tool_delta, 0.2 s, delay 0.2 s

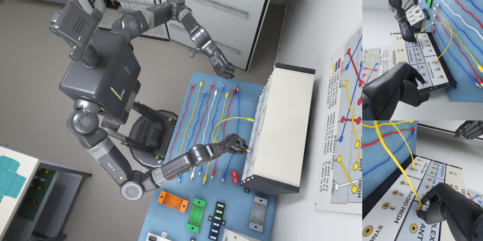R 164 966 205, 84 44 -30, 34 -1 94, 2, tips 14 35 125, 18 57 126, 7 45 63, -10 43 56, -22 42 51. L 132 914 559, 77 64 1, -1 0 100, 12, tips 15 -28 125, 16 -66 125, 6 -43 74, -10 -41 66, -21 -39 59. Base. Camera 1150, -11 93 34, 99 12 0

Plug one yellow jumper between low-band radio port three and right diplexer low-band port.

R497499502500499500498t503522491i502477490m500500500r500500500l500499500 L500500500500500500499t500500500i500500500m500500500r500500500l501501500 B500500500
